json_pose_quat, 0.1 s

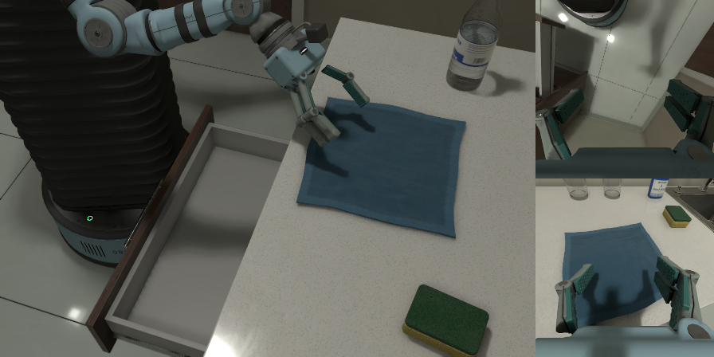R 566 -527 504, 62 -57 -54, -63 -77 9, 95. L 455 212 393, 0 0 -100, 0 100 0, 120. Camera 422 -1152 1167, 2 61 -79, 100 -6 -2
{"right": {"position": [0.566, -0.527, 0.504], "rotation": [0.197, 0.834, -0.273, 0.438], "gripper": 0.095}, "left": {"position": [0.455, 0.212, 0.393], "rotation": [0.001, 0.000, 1.000, 0.001], "gripper": 0.120}}

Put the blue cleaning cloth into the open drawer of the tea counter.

{"right": {"position": [0.583, -0.532, 0.504], "rotation": [0.197, 0.844, -0.281, 0.413]}, "left": {"position": [0.454, 0.212, 0.394], "rotation": [0.000, 0.000, 1.000, 0.000]}}
